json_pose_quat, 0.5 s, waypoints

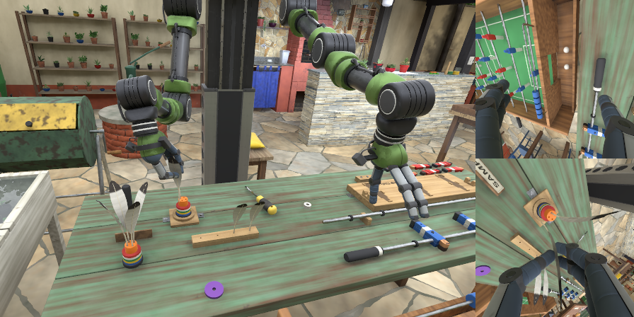R 521 -282 203, -27 46 -84, -84 32 44, 0, tips 0 -7 145, 12 7 147, -12 7 146. L 803 189 237, 41 10 -91, -91 13 -40, 126, tips 0 75 145, 12 -74 147, -12 -74 147. Base. Camera 1215 -296 571, -87 24 -42, 24 97 6
{"right": {"position": [0.521, -0.282, 0.203], "rotation": [0.008, -0.514, 0.811, 0.279], "gripper": 0.000, "thumb": [0.000, -0.007, 0.145], "index": [0.012, 0.007, 0.147], "middle": [-0.012, 0.007, 0.146]}, "left": {"position": [0.803, 0.189, 0.237], "rotation": [0.189, -0.653, 0.726, -0.104], "gripper": 0.126, "thumb": [0.000, 0.075, 0.145], "index": [0.012, -0.074, 0.147], "middle": [-0.012, -0.074, 0.147]}, "base": [0.000, 0.000, 0.000]}

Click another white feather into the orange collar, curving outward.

{"right": {"position": [0.495, -0.275, 0.198], "rotation": [0.005, -0.514, 0.810, 0.281], "gripper": 0.001, "thumb": [0.000, 0.005, 0.139], "index": [0.012, -0.004, 0.142], "middle": [-0.012, -0.003, 0.143]}}
